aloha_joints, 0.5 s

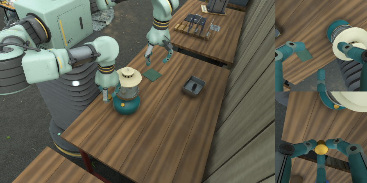R joints 114 40 -110 123 -104 92 -122, 406 -172 216, 0 0 -100, 99 -13 0, 22, tips 0 -18 146, 16 9 146, -17 10 146. L joints 111 16 -93 83 -109 117 -74, 511 41 324, -1 0 -100, -21 -98 0, 72, tips 0 44 147, 38 -22 146, -38 -22 146. Torso joints 335. Base. Camera 707 -574 790, -26 63 -73, 88 46 7
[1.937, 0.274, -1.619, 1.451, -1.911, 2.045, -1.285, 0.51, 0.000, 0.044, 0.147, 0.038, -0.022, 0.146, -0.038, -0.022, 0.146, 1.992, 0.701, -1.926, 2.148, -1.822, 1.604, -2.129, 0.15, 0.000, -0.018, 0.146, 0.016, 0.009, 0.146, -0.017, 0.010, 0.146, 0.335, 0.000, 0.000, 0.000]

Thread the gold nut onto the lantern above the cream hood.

[1.969, 0.228, -1.771, 1.013, -1.896, 2.077, -1.720, 0.51, 0.000, 0.045, 0.147, 0.038, -0.023, 0.146, -0.039, -0.023, 0.146, 2.094, 0.425, -1.798, 1.954, -1.645, 1.689, -2.518, 0.05, 0.000, -0.009, 0.142, 0.004, 0.003, 0.140, -0.004, 0.002, 0.140, 0.335, 0.000, 0.000, 0.000]
